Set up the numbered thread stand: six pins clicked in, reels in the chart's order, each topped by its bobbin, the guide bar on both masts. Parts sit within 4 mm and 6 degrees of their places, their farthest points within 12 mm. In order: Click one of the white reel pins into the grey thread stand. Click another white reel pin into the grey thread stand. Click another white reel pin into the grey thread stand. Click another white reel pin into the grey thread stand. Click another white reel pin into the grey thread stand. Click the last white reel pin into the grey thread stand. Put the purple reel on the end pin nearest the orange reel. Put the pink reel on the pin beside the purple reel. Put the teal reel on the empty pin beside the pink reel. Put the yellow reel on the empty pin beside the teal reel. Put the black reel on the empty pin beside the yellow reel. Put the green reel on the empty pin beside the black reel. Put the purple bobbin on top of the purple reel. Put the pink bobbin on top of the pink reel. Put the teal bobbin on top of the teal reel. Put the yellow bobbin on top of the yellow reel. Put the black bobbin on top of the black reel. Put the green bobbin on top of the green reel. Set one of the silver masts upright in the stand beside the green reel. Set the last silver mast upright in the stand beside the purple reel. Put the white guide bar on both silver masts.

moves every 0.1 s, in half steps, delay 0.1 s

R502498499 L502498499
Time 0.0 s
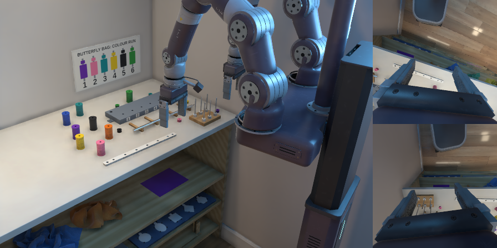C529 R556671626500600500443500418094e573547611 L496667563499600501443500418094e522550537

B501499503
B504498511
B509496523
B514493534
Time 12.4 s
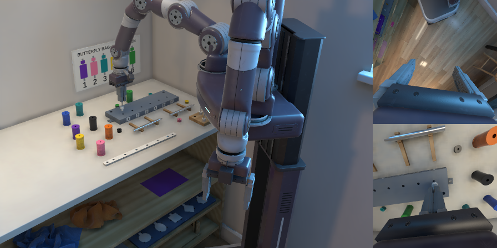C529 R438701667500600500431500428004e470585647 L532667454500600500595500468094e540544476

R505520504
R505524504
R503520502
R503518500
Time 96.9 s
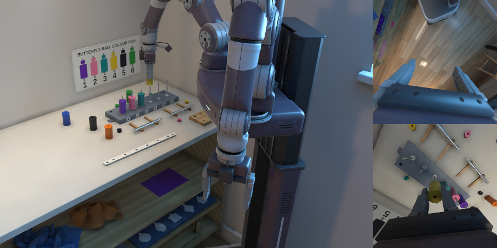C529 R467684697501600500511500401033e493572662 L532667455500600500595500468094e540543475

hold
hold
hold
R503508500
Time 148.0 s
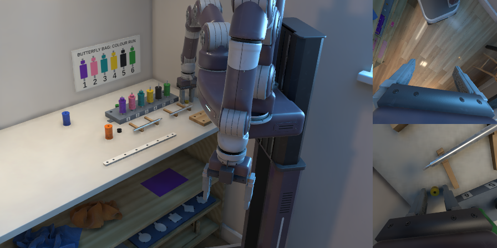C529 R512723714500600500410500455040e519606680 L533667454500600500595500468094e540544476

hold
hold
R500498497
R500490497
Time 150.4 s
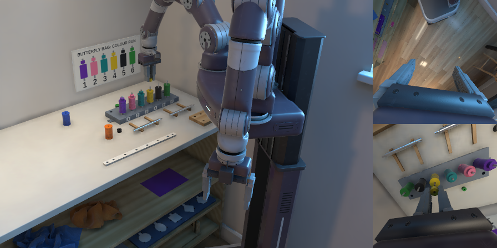C529 R467688697501600500419501441020e493577662 L533667454500600500595500468094e540544476

R502520501
R500526500
R500526500
R500524500
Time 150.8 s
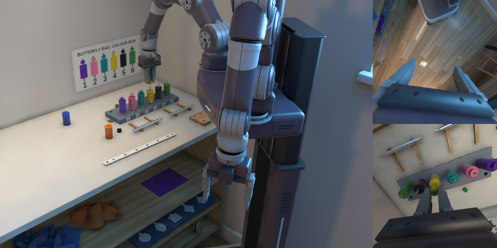C529 R467692697501600500419501441020e492580663 L533667454500600500595500468094e540544476

R501520498
R500520500
R501524498
R503522500
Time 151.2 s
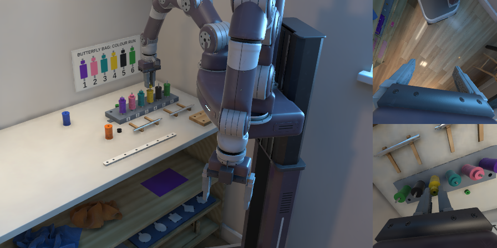C529 R467697697501600500419501441020e491584664 L532667454500600500595500468094e540544476

R503516500
R500508500
hold
hold
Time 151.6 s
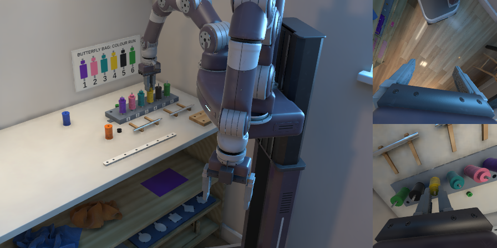C529 R467701697501600500419501441020e491587665 L533667454500600500595500468094e540544476

hold
R500500500
hold
hold
hold
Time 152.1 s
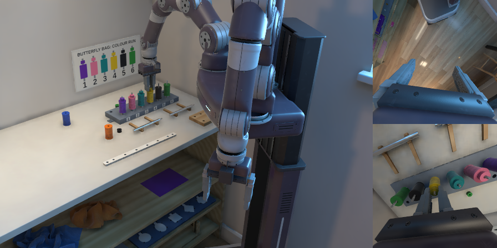C529 R467701697501600500419501441020e491587665 L533667454500600500595500468094e540544476

R501498498
hold
hold
hold
R500498500500500500510
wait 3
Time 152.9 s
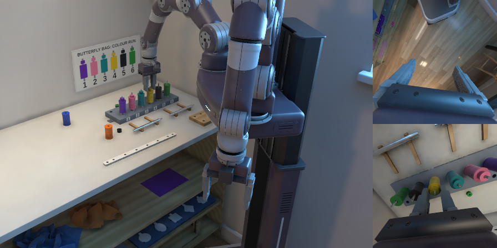C529 R467700698501600500419501441030e491587665 L532667454500600500595500468094e540544476

hold
R501490498
R502478497
R498458486502498501500
R489440472500494500510
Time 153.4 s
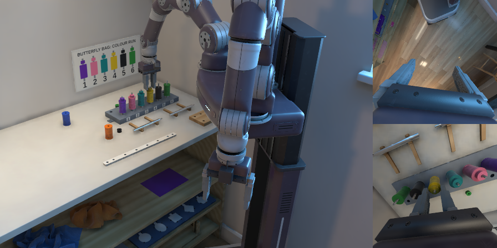C529 R467698697501600500419501441030e491585664 L532667454500600500595500468094e540544476

R476450448
R465480422500502500500
R456508408
R453520406499500502500
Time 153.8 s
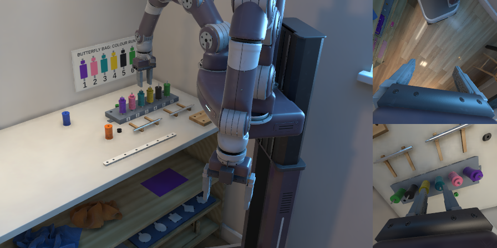C529 R461690685500600501420501440040e488576657 L533667454500600500595500468094e540544476

R454524407499496502500
R457524406499496502500
R457526406499496502500
R457528406
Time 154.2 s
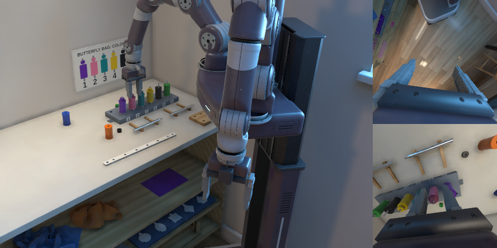C529 R451695665500600501421501439040e480577647 L532667454500600500595500468094e540544476

R456534408
R456540411499502502500
R462552420499498502500
R470562433497490500500
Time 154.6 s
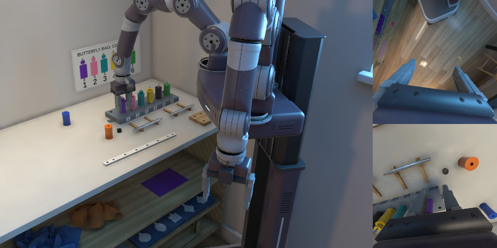C529 R442703646500600501421501438040e471582635 L532667454500600500595500468094e540544476

R479560455499488502500
R489548477499492502500
R497528490
R501510498
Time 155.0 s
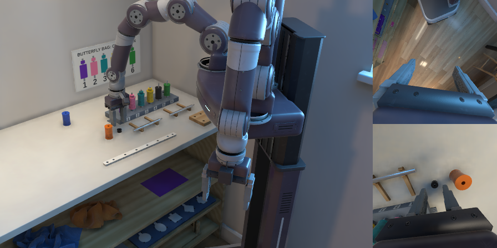C529 R438715638501600500425501433040e465593629 L532667454500600500595500468094e540544476

hold
hold
R502502501
R502516501
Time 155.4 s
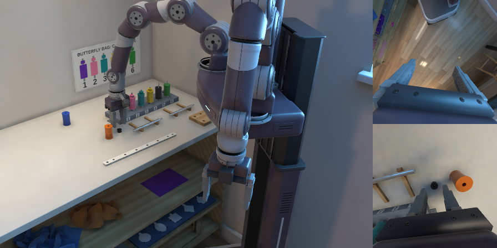C529 R438716638500600500425500433040e465594629 L532667454500600500595500468094e540544476

R503530500
R503534500
R502530501
R502516501
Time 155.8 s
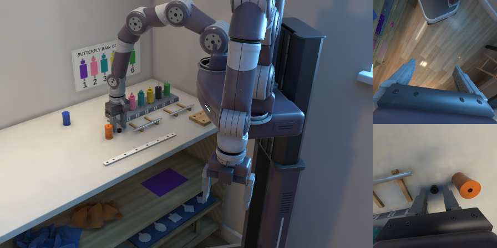C529 R438722638500600500425500433040e464600629 L532667454500600500595500468094e540544476

hold
hold
R503498500500500500474
hold
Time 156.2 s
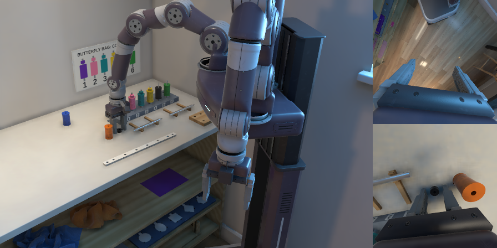C529 R438723638500600500425500433037e464602629 L532667454500600500595500468094e540544476

hold
hold
R502496501
R502484501500500500492
R505468506500502500500
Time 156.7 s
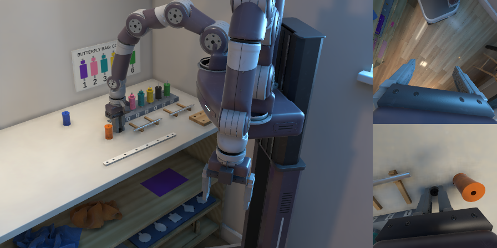C529 R439723638500600500425500433020e464602629 L532667454500600500595500468094e540544476

R517448527500508500500
R529432549500514500500
R539432566500506500500
R544440575501496498500
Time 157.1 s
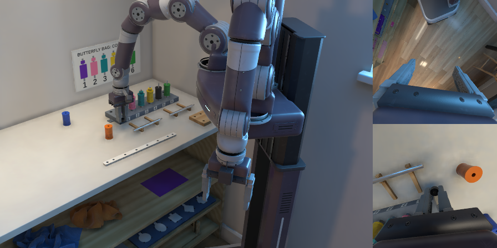C529 R442711645499600500421499438020e467592633 L532667454500600500595500468094e540544476

R548448583
R549452586
R550454587
R550454587500502500500
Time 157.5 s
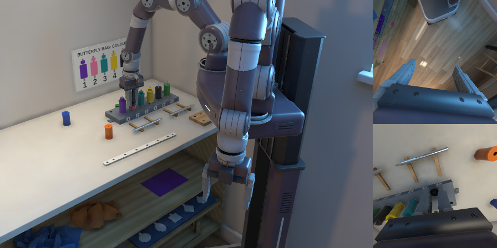C529 R452701662500600500423500436020e476581644 L532667454500600500595500468094e540544476

R550454584
R549454586501502498500
R550454587
R550454587
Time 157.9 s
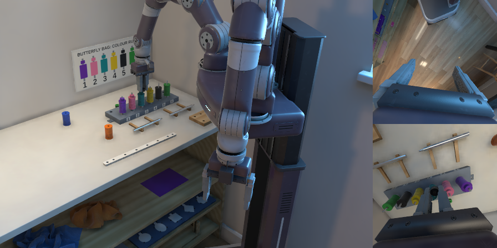C529 R462691680499600500422499437020e486575653 L533667454500600500595500468094e540544476

R550458587501492498500
R550464587501486498500
R550482584501494498500
R545502578501508498500
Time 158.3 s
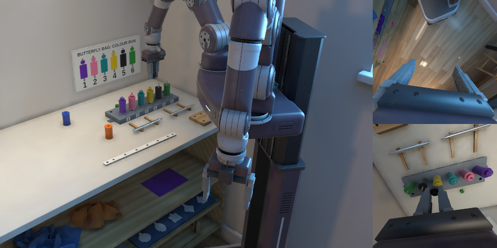C529 R472683698500600500426500433020e496572661 L533667454500600500595500468094e540544476

R529522549
R511528518502504501500
R500520503
hold
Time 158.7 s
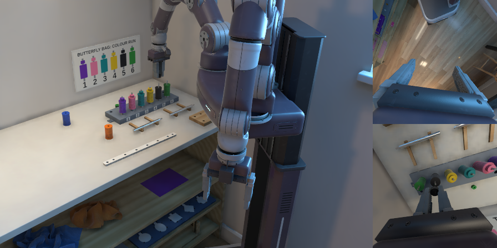C529 R477688707500600500423500436020e500577667 L533667455500600500595500468094e540544476

hold
hold
R501508498
R501520498
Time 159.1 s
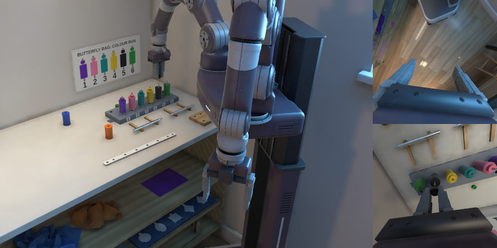C529 R477688707499600500423500437020e499578667 L533667454500600500595500468094e540544476

R500526500
R500528497
R500524497
R501520498
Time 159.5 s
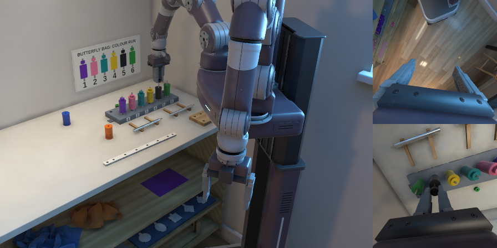C529 R477694707500600500423500437020e499582668 L533667454500600500595500468094e540544476

R500520500
R501524498
R501522498
R501516498
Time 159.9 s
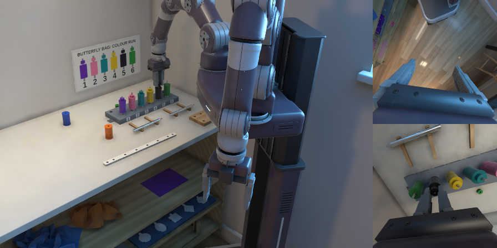C529 R477699707500600500423500436020e498586670 L533667454500600500595500468094e540544476

hold
hold
hold
R501502498500500500510
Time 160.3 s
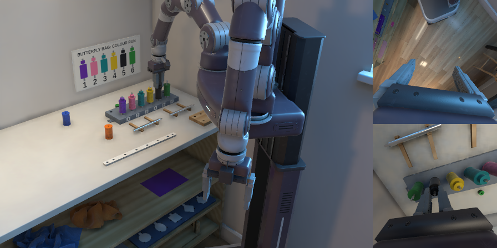C529 R477701707500600500423500436020e498588670 L533667454500600500595500468094e540544476

hold
hold
hold
R500496500
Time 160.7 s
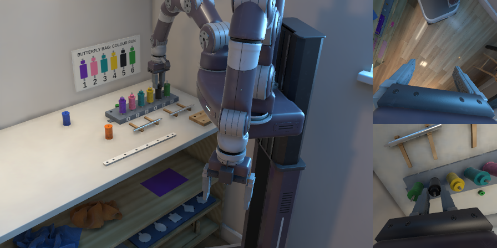C529 R477701707500600500423500436030e498588670 L533667454500600500595500468094e540544476

R500484500
R497468498
R483448493500496500500
R467442491500494500506
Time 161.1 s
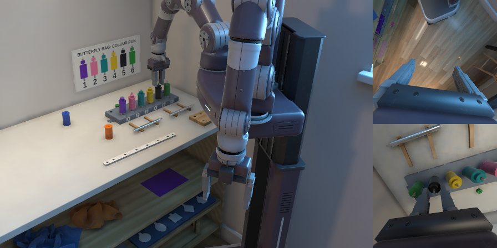C529 R476697707500600500423500436030e498586669 L533667455500600500595500468094e540544476

R455462490503506500500
R447492488506522499500
R432516487507530500500
R421528486510532503500
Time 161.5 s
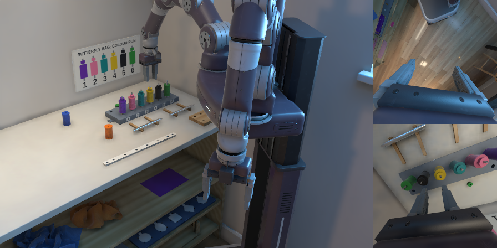C529 R466691705500600503418502443036e493581665 L533667454500600500595500468094e540544476

R413532483510530503500
R410534481509530504500
R417534481510532507500
R429532485511532508500
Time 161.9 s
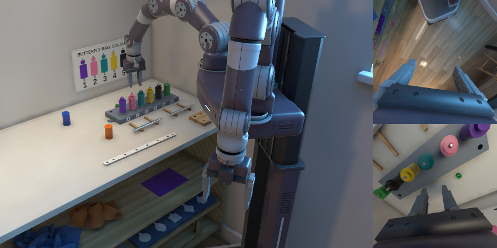C529 R447699701500599510407504463036e483591661 L532667454500600500595500468094e540544476

R443526490510534510500
R453526493508532509500
R452538492505516506500
R448552487502500504500
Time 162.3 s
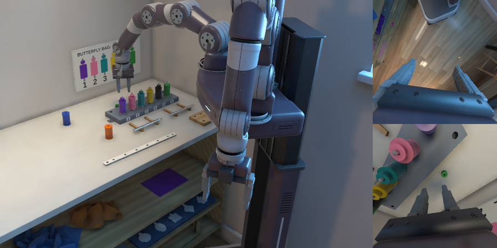C529 R435705699498599517401501486036e476601656 L532667454500600500595500468094e540544476

R463550490
R482536494502496501500
R496518499
hold
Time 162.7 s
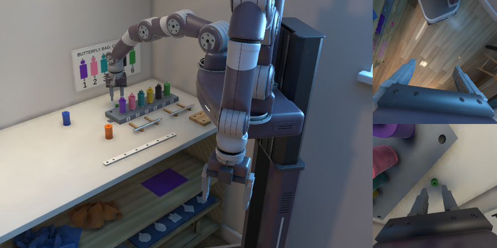C529 R428715698498598517401501484036e472615654 L532667454500600500595500468094e540544476

hold
hold
R502516501
R500534500
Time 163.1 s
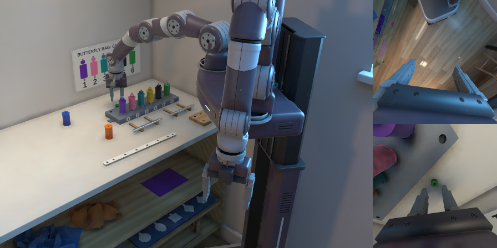C529 R428715698497598518401500484036e473616654 L532667454500600500595500468094e540544476

R500538500
R500530500499500502500
R503516500
hold
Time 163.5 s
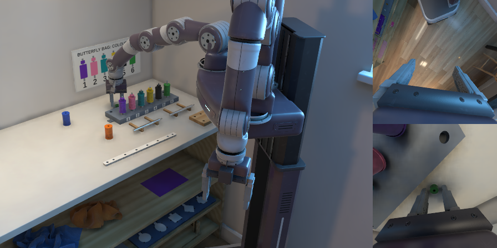C529 R428723698497599517401500484036e473625653 L532667454500600500595500468094e540544476

hold
R503498500500500500478
hold
R500498500
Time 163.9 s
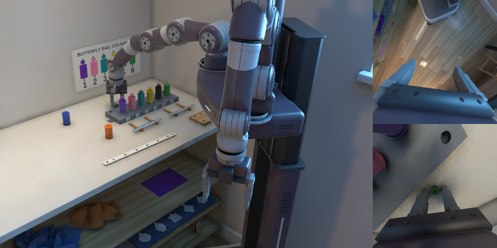C529 R428723698497599517401500484036e474626653 L532667454500600500595500468094e540544476

hold
hold
hold
hold
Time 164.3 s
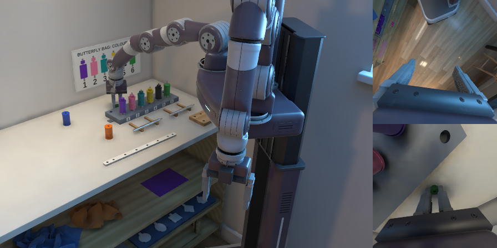C529 R428723698497599517401500484020e474626653 L532667454500600500595500468094e540544476

hold
R503494500500500500492
R507480500
R515464503
R536448512500498500500
R560438519500496500500
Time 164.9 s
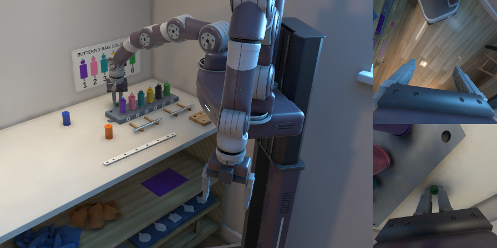C529 R429720698497598517401500484019e473620654 L532667454500600500595500468094e540544476

R579434524498490499500
R591436528497484498500
R595440530498484499500
R596440531500486497500
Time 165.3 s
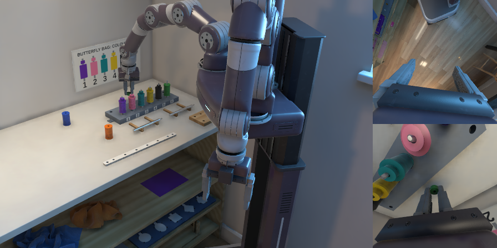C529 R444707703495599516403499476019e480600660 L532667454500600500595500468094e540544476

R596440531500490497500
R596440531500490500500
R596440531500490500500
R598442532501490498500
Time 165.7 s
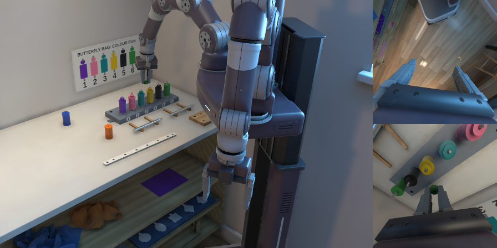C529 R464694710494599516405499468019e493584665 L532667454500600500595500468094e540544476

R594452532501490498500
R586466528501490498500
R559494518
R528518509501500498500
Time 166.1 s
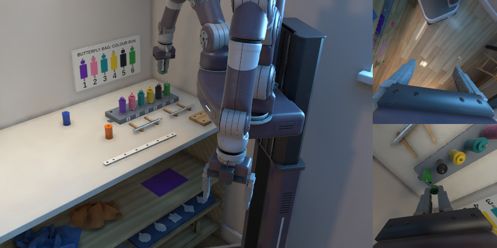C529 R483685716492598516408499461019e506574667 L533667454500600500595500468094e540544476

R508520503
hold
hold
R501498498
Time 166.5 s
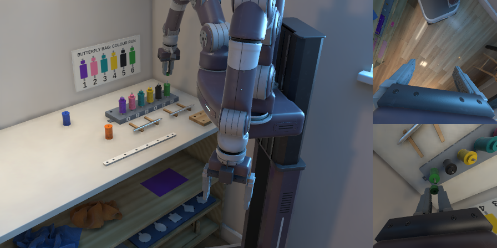C529 R487688718493598517408500461019e507576669 L532667455500600500595500468094e540544476

R501500498
R501510498
R498520499
R498526499
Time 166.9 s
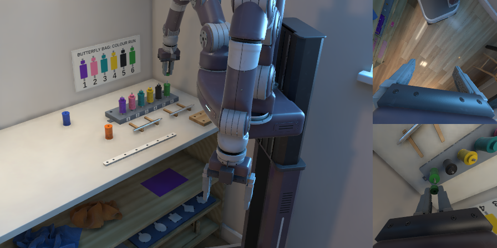C529 R487688717493598517408500461019e507577669 L533667454500600500595500468094e540544476

R497526500
R498522499
R501518498
R501522498
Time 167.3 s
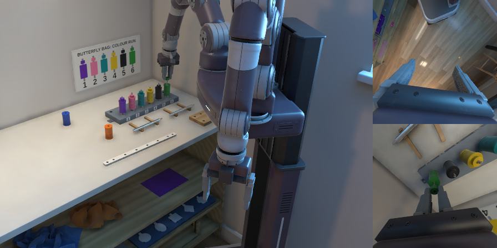C529 R486694718493598516408500461019e506581670 L533667454500600500595500468094e540544476

R501524498
R501522498
R500516500
hold
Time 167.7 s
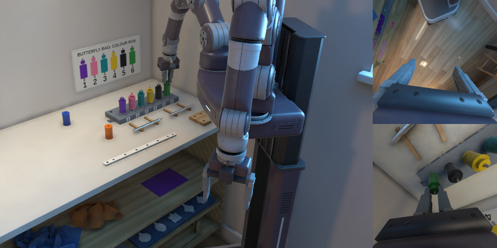C529 R487699718493598517408500461019e506585672 L533667454500600500595500468094e540544476

hold
hold
hold
R500502497498500499511
hold
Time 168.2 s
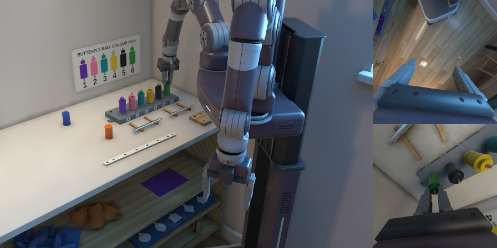C529 R486700718493598517408500461019e506586672 L533667454500600500595500468094e540544476

hold
hold
R501488498
R501472498
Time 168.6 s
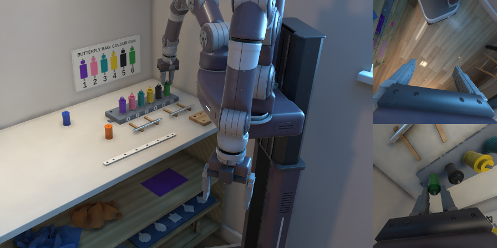C529 R486701718494598516408500461030e505587672 L533667454500600500595500468094e540544476

R509460492499504502500
R521460478495512504500
R526472472490520507500
R519488474484528508500
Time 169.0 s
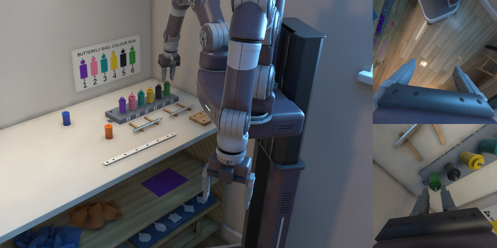C529 R488694716493599515407499464030e507580670 L532667454500600500595500468094e540544476

R515500479481532509500
R515506479481532509500
R518508476481532509500
R521510471480534507500
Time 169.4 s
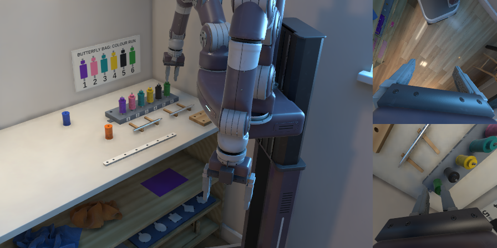C529 R492693711489599505401490486030e511578671 L533667454500600500595500468094e540544476

R523512469481534506500
R524512471481532506500
R525512469479532505500
R524512471479532505500
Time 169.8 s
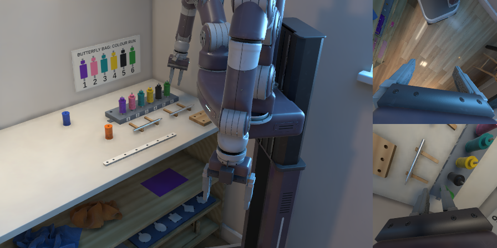C529 R497696705484599494402485513030e516580673 L533667454500600500595500468094e540544476

R524512471480534503500
R524510471479532502500
R523510472479532502500
R518510476479532502500
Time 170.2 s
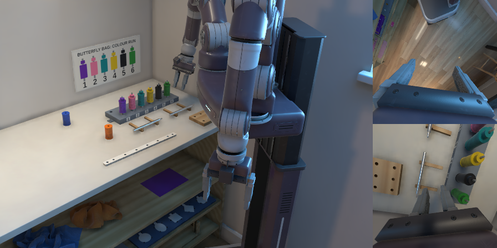C529 R502698699479596484409487539030e521582675 L533667454500600500595500468094e540544476

R515510479477532501500
R514510481476530499500
R515518479480528500500
R522534474486524499500
